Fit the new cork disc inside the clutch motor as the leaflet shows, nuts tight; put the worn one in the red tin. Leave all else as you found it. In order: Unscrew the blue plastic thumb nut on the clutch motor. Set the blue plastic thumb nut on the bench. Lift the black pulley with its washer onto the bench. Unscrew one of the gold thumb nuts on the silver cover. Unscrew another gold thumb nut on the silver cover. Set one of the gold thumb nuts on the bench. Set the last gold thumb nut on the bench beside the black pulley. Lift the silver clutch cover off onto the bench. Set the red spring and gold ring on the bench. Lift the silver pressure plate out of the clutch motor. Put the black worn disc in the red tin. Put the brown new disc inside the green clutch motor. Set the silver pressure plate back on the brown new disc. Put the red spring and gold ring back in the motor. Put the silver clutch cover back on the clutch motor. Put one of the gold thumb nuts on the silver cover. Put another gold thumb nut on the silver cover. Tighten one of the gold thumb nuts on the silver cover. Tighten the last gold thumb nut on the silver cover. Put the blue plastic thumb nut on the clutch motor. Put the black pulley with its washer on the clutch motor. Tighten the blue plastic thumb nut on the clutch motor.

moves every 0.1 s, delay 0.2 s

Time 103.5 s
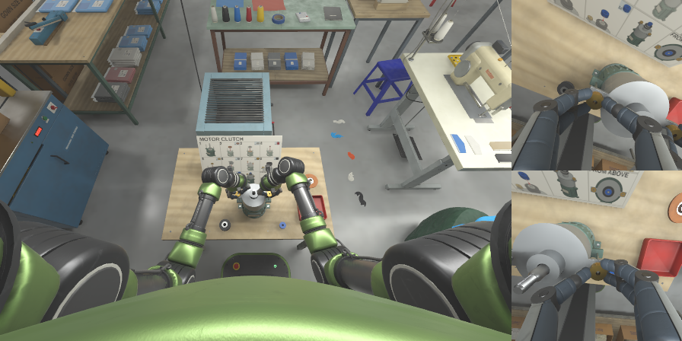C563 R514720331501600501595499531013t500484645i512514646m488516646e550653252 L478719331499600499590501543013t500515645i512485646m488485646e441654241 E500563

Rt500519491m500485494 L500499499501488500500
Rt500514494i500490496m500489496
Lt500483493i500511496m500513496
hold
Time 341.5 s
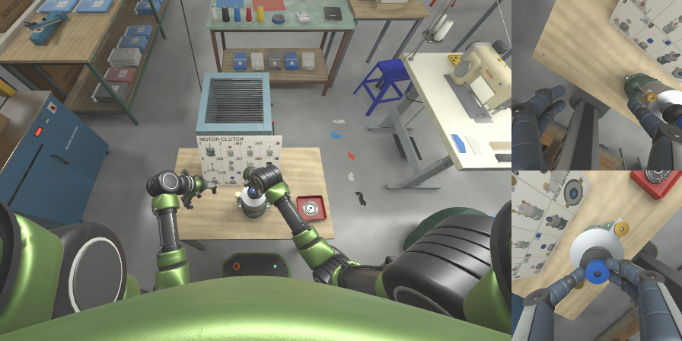C563 R496708331500600500566500425030t500475645i512520646m488524647e552654244 L443698319500600500587500550089t500554645i512447646m488447646e446652226 E500563

R505467498500492500500t500493500i500509500m500507499
R511459497500489500500t500485500i500514500m500515500
R526465493500489500500t500477500i500521500m500523500
R543478489500490500500t500482500i500518500
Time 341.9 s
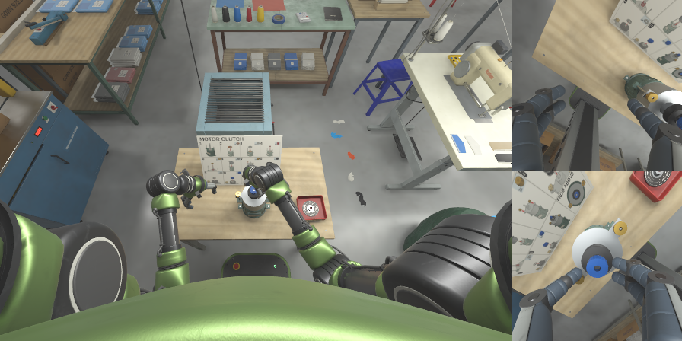C563 R496703331500600500569500427044t500469646i512531646m488530647e552654244 L443698319500600500587500550089t500554645i512447646m488447646e446652226 E500563

R557491486500491499500i500511500
R563497485500492499500
R564499484500492500500
R564500484500492500500
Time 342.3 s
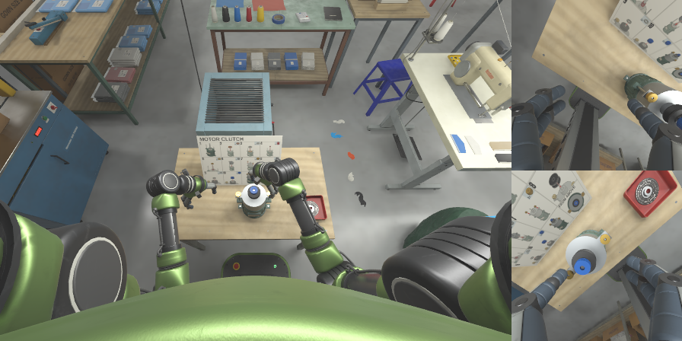C563 R508694328500600500577500436087t500447646i512551647m488551647e555653239 L443698319500600500587500550089t500554645i512447646m488447646e447652226 E500563

R564500484500492500500m500501500
R563500484500493499500
R556499486500494499500
R545499489500495499500
